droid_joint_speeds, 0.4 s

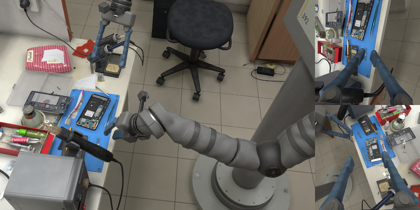R joints 79 42 -89 83 -95 56 -42, 664 -127 198, 28 55 -79, 89 -46 -1, 81. L joints 28 5 -19 85 51 -87 115, 666 76 69, 49 -37 -79, -79 21 -58, 16. Camera 642 621 961, -12 -58 -80, -99 12 6

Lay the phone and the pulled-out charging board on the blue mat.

[0.00, 0.00, 0.00, 0.00, 0.00, 0.00, 0.00, 0.35, -0.16, 0.12, 0.07, 0.71, 0.32, -0.66, 0.49, 0.52]
